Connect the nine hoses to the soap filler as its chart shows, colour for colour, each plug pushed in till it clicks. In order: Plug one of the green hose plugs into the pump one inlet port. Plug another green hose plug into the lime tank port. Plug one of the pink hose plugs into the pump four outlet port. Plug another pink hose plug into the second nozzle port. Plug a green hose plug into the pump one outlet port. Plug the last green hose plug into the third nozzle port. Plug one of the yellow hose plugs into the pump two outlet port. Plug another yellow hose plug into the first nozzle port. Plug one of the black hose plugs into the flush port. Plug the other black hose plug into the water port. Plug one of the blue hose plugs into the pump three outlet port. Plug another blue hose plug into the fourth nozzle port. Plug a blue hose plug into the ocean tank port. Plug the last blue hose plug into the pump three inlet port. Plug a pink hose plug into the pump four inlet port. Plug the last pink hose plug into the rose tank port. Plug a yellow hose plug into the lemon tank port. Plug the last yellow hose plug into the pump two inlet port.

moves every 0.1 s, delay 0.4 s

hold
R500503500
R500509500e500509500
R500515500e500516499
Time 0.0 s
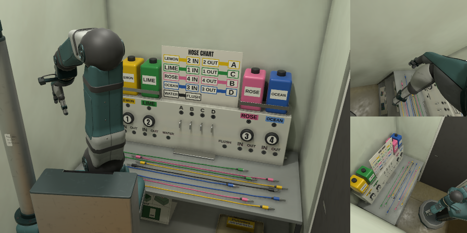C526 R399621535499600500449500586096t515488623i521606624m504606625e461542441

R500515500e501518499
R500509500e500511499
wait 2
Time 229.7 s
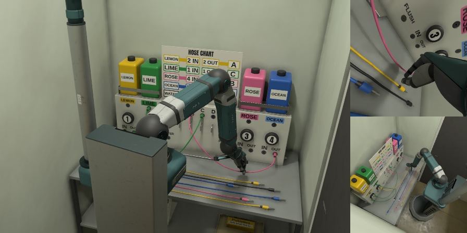C526 R594740599540591487537497593000t515538625i516556625m506543574e546607560

R511511495497497495500
R506507498
hold
hold
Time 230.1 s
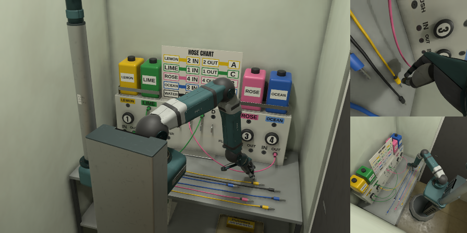C526 R603745595552584485529499596000t515538625i516556625m506543574e550615559

hold
Rt500488500i499511500
R500501501
R500502501
R500503501
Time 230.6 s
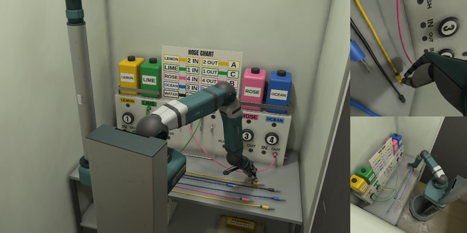C526 R605747595555582485527499596000t515538625i516556625m506543574e551617558

R500505501500500501500
R500507500i500501500
R500509500
R500509500
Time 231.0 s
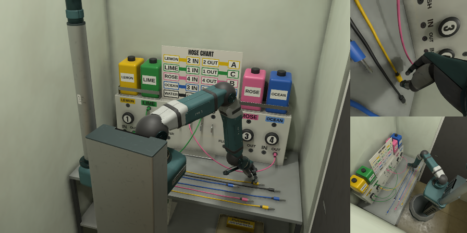C526 R605748595554583485527499596013t515527625i515566625m506543574e551618558

R500510500
R500509500500500500500
R500506500
hold
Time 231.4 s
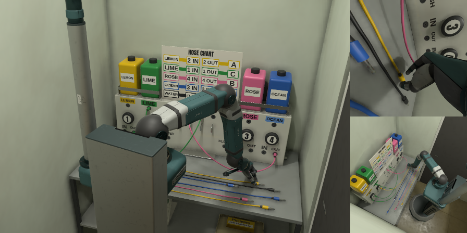C526 R605751595554583485528500596014t515526625i515567625m506543574e551621559

Rt501500500
hold
Rt501506500i500495500
Rt501505500
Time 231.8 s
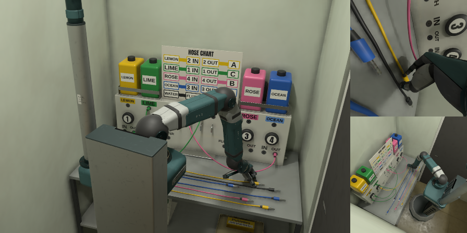C526 R605753595554583485528500596014t514526625i515567625m506543574e551623559

R500501500t501505500i500495500
Rt501505500i501494500
Rt501505500i501494500
Rt501505500i501494500
Rt500501499i500496499
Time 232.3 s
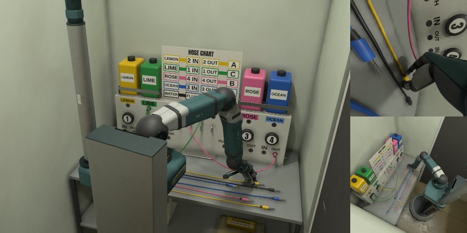C526 R605753595554583485528500596009t515530625i515565626m506543574e551623559

Rt501510497i502488496m500500499
Rt502520492i504479491m500500497
Rt503526489i505474488
Rm500500497
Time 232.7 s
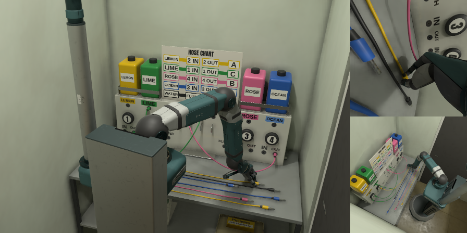C526 R605753595554583485528499596004t515533625i516561627m506543574e551623559

R499500499t503525490m500500497
R497493501498499501500m500500497
R495484504497497500500t503522492i504478491m500500497
R489475510496494499500t502515495i503485495m500500497
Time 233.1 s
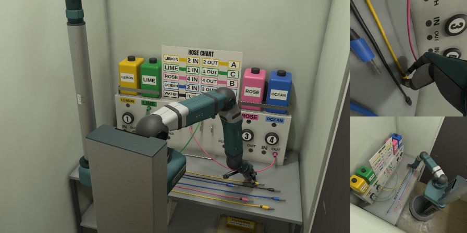C526 R605753595554583485528499596002t515535624i516559626m506544571e551623559

R481471515495491499500t502511496i502488496m500500497
R475467520493488499500t502513496i502487495m500500497
R470465523493486498500m500500497
R466464525493485497500t501516495i502484494
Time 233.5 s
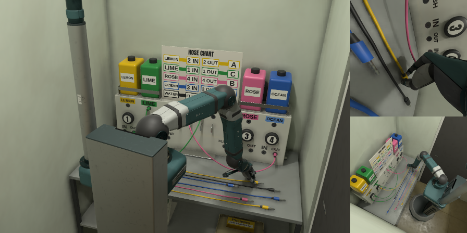C526 R603749596554582484525502597002t515535624i516559625m506544568e550617560

R464465525493484497500t502519493i503482493m500501498
R463465525493484497500t503521492i504480492
R462466524493484497500t503524491i504477491
R460466522493483497500t503525490i503475489
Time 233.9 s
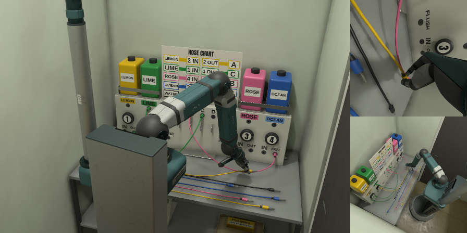C526 R593735604559580487508510599003t515534624i516559625m507544564e541603564

R459466520492483498500i502475488
R458466518492484498500t505525490
R457466517492484499500
R457467515493484499500
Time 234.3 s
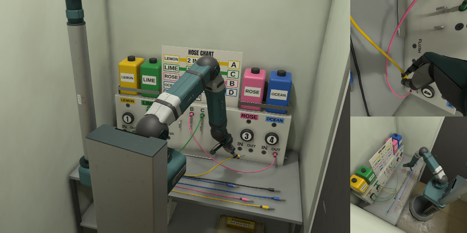C526 R578721614565576494485520597002t515535624i519559626m507545563e529589566

R456467515493484499500
R455468515493484499500
R455469516493484499500
R454472518493483498500
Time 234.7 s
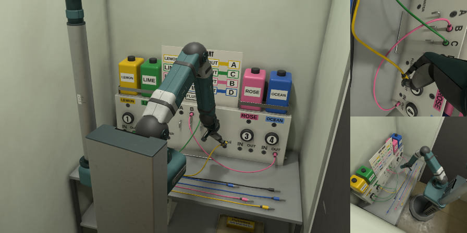C526 R561707621568573502464531588002t514534624i516558625m507545563e517576563

R454475520493483498500
R453480523493482498500
R453485525493482498500
R455494528493483498500
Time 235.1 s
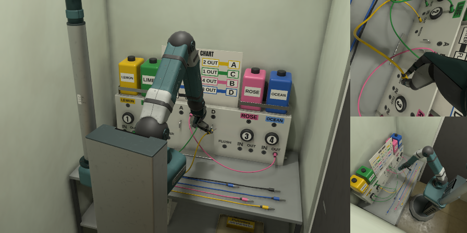C526 R543694627569572511446540574002t514534624i516558625m507545563e505567559

R459502529494485498500
R466509530494486498500
R472513529495488498500t505526489i504476489
R479514528495490498500
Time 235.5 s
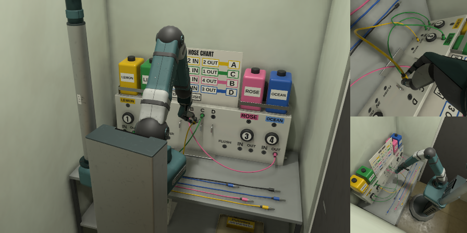C526 R524686636567571522431549554002t515534624i516558625m507545563e496565559

R484513526496491498500
R491511524496493498500
R495508522497494498500
R499505518497495498500
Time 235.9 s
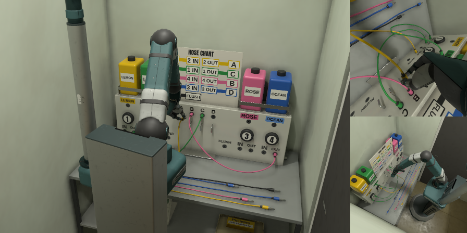C526 R511690648564571528424554536002t515535624i518558626m507545563e491572568

R501502514498496499500t506525489i500475488
R502501507t507522491i500478490
R501500502t506515495i498485494
R500500500t505512496i500489496
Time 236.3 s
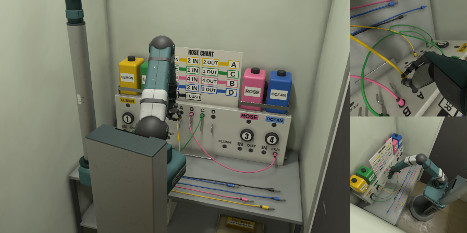C526 R508694658563571531423558525002t515535624i520559626m507545563e491579574

Ri502490497
Rt500512496
hold
hold
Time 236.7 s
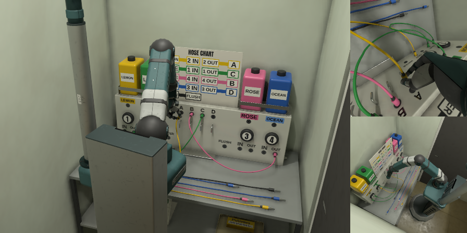C526 R508695660563571531423559522003t519534624i516559625m507545563e491580575

Rt499511497i501487496
hold
hold
hold
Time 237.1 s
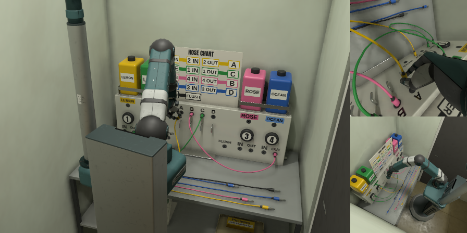C526 R508695661563571531423559522003t519535624i516560626m507545563e491580575

hold
R500499502498496499500t500515495i503485494
R500498504496492497500i503484494
R499498504495489497500t500516495i503483494
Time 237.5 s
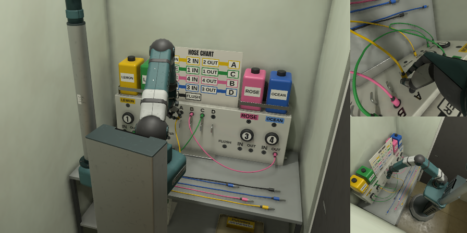C526 R508695661563571531423559522003t518534624i515560626m507545563e491580575

R499499504495490497500
R500499502496494498500
hold
R500500500500500500500
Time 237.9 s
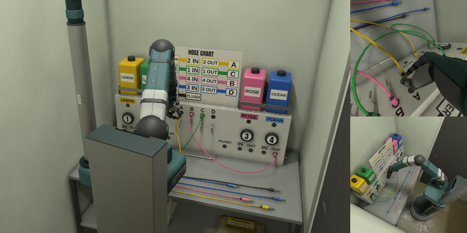C526 R508694662563570534423562515003t517534624i516559626m507545563e491581576

R500500500
hold
hold
hold
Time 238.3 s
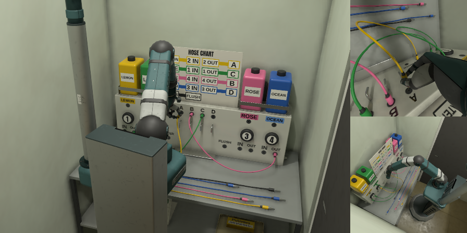C526 R508694662562570535423564506003t517535624i516559626m507545563e490582577

hold
R502499501501501500500
R504499502501502500500t499516494
R504499504
R502500506501501500500
R501500506
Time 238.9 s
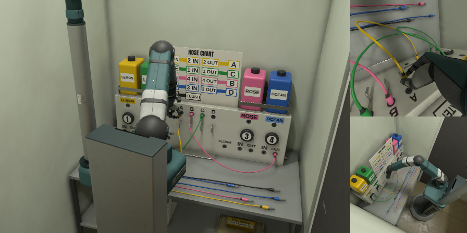C526 R508694663562570535423564507003t517535624i516559626m507545563e491582577

R501500504
R501500504
R501500504
hold
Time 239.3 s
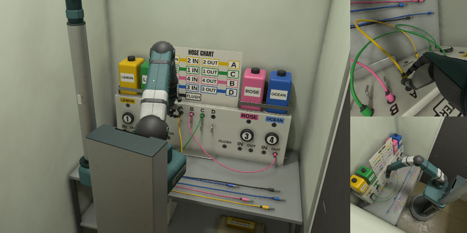C526 R509694665562570535423564509002t516535624i516560626m507545563e491583578

hold
hold
hold
R499500501
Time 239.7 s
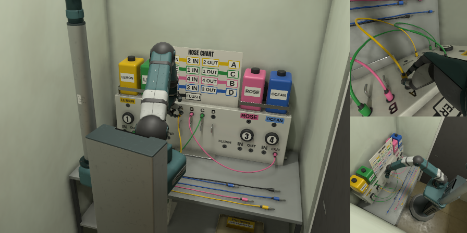C526 R509694666562570535423564509002t516535624i516560626m507545563e491584578

R499501501
R500501502
R501500504
R502499506
R502499507t500519493i504479491
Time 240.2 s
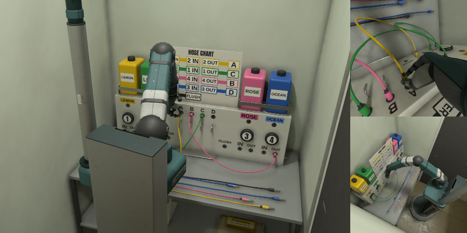C526 R509694666562570535423564509002t516535624i516560626m507545563e491585578

R502500507500500500500t500522491i504475489
R503500508t500525490i504472487
R503500509t499528488i503470485
R504500509t499531486i504467483
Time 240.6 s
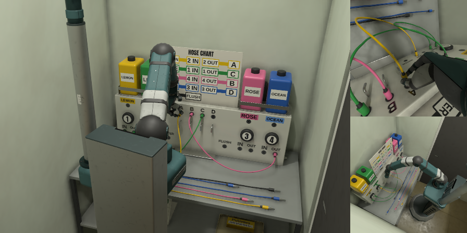C526 R510694668562570535423564509002t517535624i517560626m507545563e491586579

R504499508t500532484i506466481
R504498509
R505499511501501500500
R506500511
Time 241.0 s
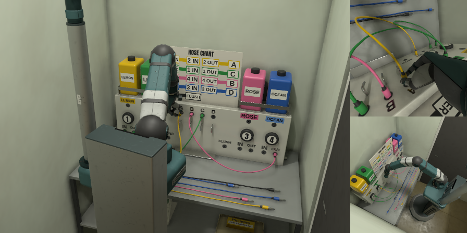C526 R510694669562570535423564509001t518536624i516559626m507545563e492587580

R506499512t501531485i506465482
R505498510
R504499508
R504500507
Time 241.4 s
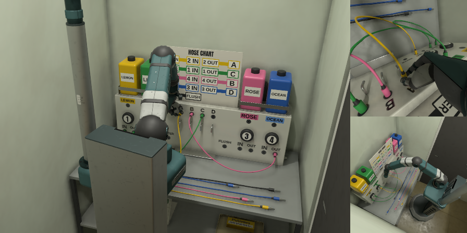C526 R510694671562570534423563509001t519537624i516560626m507545563e492589581

R504501507
hold
hold
R503500502t499517494i502481493
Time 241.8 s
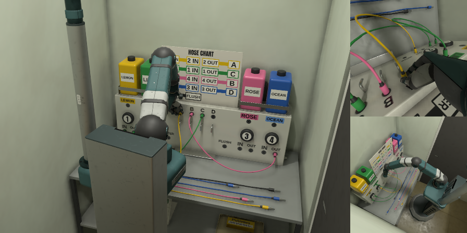C526 R511694672562570534423564509000t519537624i516560626m507545563e492590582

R501500498t499500500i500499500
R501500498t500498500i500502500
R500498498t501496500i501504500
R495492495500502501500t500490500i500509499m500500502
R490486489501504502500t498483500i500516498m500497504
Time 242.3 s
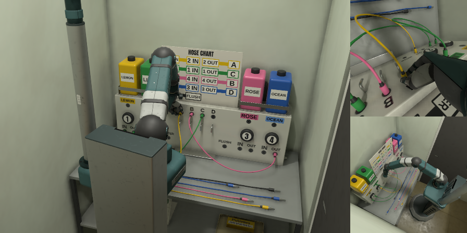C526 R511694672562570534423564509002t518536624i515561626m507545563e492589581

R489480479502507503500t497486500i499513499m500498508
R493477469504509503500i499506500m500499507
R504481458508511503500t498497500i500499500m500501506
R517489450510513503500i500498500m500501504
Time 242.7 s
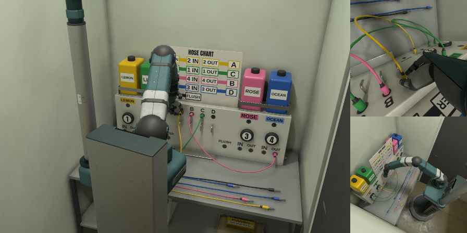C526 R509691670562571533423562512016t518527624i516570626m507544565e491586579

R530500448510516502500
R540510452510517502500
R546518457509518502500
R549523461508518501500
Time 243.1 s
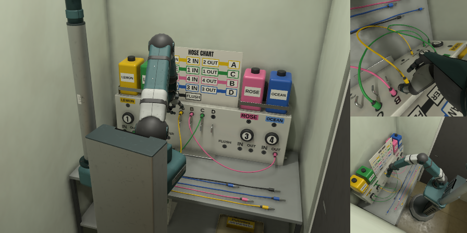C526 R510684654564570531423557530027t516518624i515576625m507543573e491571567

R551526464508518501500
R553528466508518501500
R553529468508518501500
R553530469508518500500
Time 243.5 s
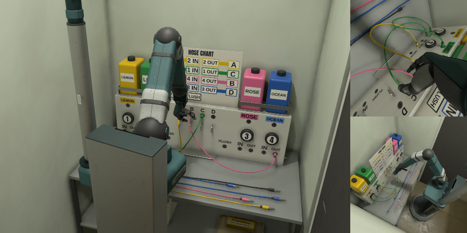C526 R528690636569568524432549555027t515518624i515576625m507543574e499566560

R554531470508518500500
R554532470508518500500
R554532470509518499500
R553531469509518499500
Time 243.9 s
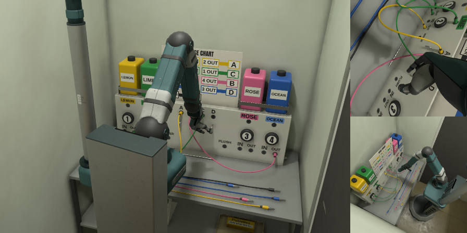C526 R549701623573567513449540576027t515518624i515576625m507543574e511572563

R553531469509519499500
R553530469509519500500
R552530469509518500500
R551529470508517500500
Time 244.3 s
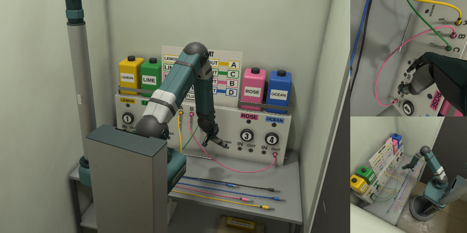C526 R570714611575567502471530591027t515518624i515576625m507543574e526584564

R547527472507516500500
R544525474507514500500
R540524477507513500500
R536523479506512500500
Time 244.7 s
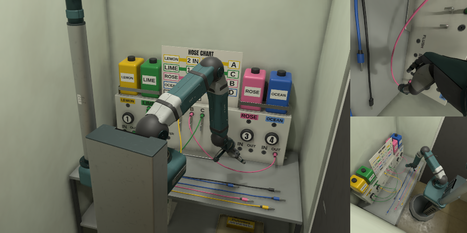C526 R591726599573568491495518598027t515518624i515576625m507543574e541597561

R532521482505510500500
R528520484505509500500
R523518487505508500500
R519517489504506500500
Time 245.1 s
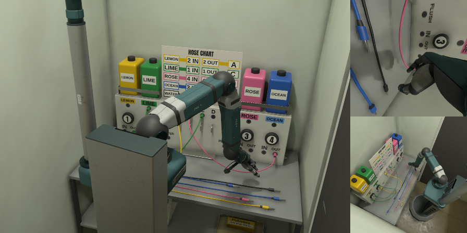C526 R607736589570570484514509599027t515518624i515576625m507543574e551609555

R514515493503505500500
R510513495503504500500
R506507497
R502503499
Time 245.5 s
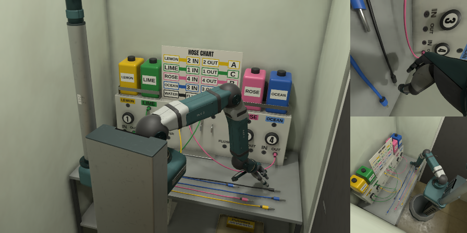C526 R617744584568571481525502597027t515518624i515576625m507543574e556619552

hold
hold
R500507501499498497500t500504500i500496500
R501515501498497494500
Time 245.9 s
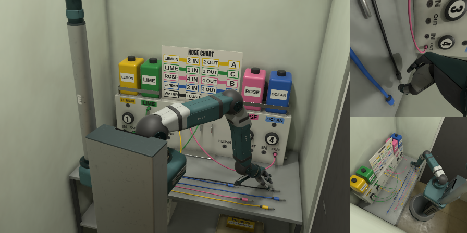C526 R620747582567572480529500596027t515518624i515576625m507543574e557623550

R501517501498496493500t500504500i500496500
R501513502499497494500t500504500i500496500
R500508502499498496500i500496500
R500505501t500503500i500496500
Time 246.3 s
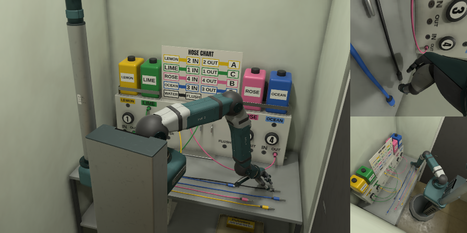C526 R620750582570569481526500596023t516520624i515573625m507543574e557627551

Rt500503500i500496500
Rt501504500i500496500
R500501500500500500500t501504500i500495500
Rt501504500i500495500
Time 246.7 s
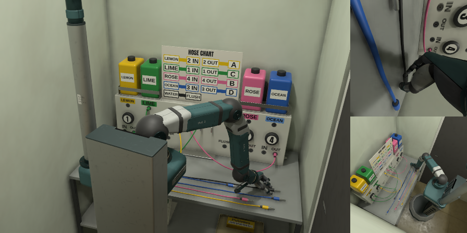C526 R621754583575564482523500597018t515524624i515569625m507543574e557632551

Rt501505500i501495500
R500501500i501494500
Rt501499500i501494500
Ri501493500
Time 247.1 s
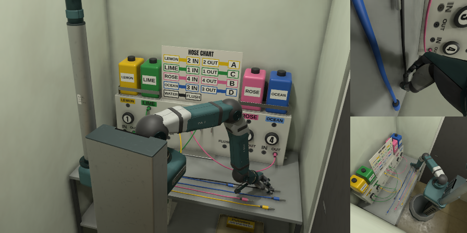C526 R621754583575564482523500597012t514527624i515565626m507543574e557633551

Ri501492499
Ri501492499
Ri501491499
Rt500504499i501494498
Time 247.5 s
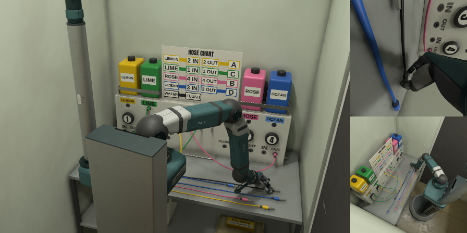C526 R621754583575564483523499597009t515528624i515561626m507543574e557633551

Rt501515497i503485494m500500498
Rt502524493i504477489m500500497
Rt503528490i505474486m500500497
Ri505472486m500500497
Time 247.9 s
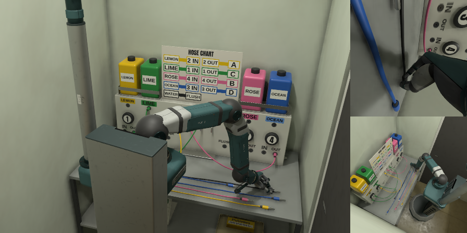C526 R621754583575564483523499597008t515527624i516556627m507543574e557633551

Ri504473487m500500497
Rt504525491m500500497
Rm500500497
hold
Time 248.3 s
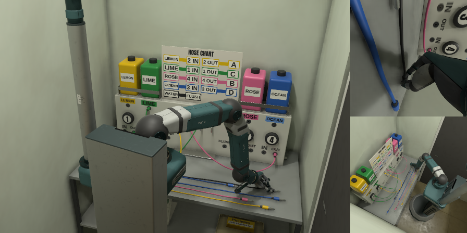C526 R621754583575564483523499597003t514531624i517555626m507544570e557633551

R498497494m500500497
R496491488500501500500
R493484484498501499500t505524491m500500497
R488481483495498499500t504517495i503480492m500501498
